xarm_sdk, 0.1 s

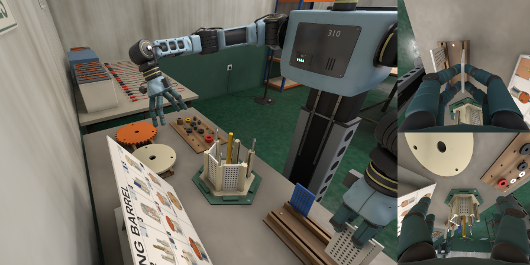R 566 -204 208, -20 36 -91, -87 -49 0, 112, tips 19 -66 131, 19 66 131, -19 66 131, -19 -66 131. L 438 354 164, 1 0 -100, 100 -5 1, 0, tips 19 6 130, 19 -8 131, -19 -8 131, -19 7 131. Base. Camera 801 396 538, -42 -73 -54, -86 51 -1
right.set_servo_cartesian([565.6, -204.0, 207.8, -179.8, 24.7, -60.4])
right.set_gripper_position(850)
right.move_thumb(18.6, -66.2, 130.9)
right.move_index(18.6, 66.0, 131.2)
right.move_middle(-18.6, 66.3, 131.3)
right.move_ring(-18.6, -65.8, 131.2)
left.set_servo_cartesian([438.4, 353.7, 164.1, 179.6, -0.1, 87.2])
left.set_gripper_position(0)
left.move_thumb(18.5, 5.7, 129.9)
left.move_index(18.6, -8.3, 130.5)
left.move_middle(-18.6, -7.5, 130.7)
left.move_ring(-18.6, 6.5, 130.6)
base.move(0.0, 0.0, 0.0)

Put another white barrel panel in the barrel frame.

right.set_servo_cartesian([565.7, -204.3, 207.7, -179.8, 24.7, -60.4])
right.move_index(18.6, 65.9, 131.3)
right.move_middle(-18.6, 65.7, 131.5)
right.move_ring(-18.6, -65.3, 131.4)
left.set_servo_cartesian([434.9, 296.3, 199.3, 180.2, -0.1, 76.7])
left.move_thumb(18.5, -21.3, 111.9)
left.move_index(18.6, 31.2, 96.9)
left.move_middle(-18.6, 31.8, 97.2)
left.move_ring(-18.6, -31.6, 97.3)
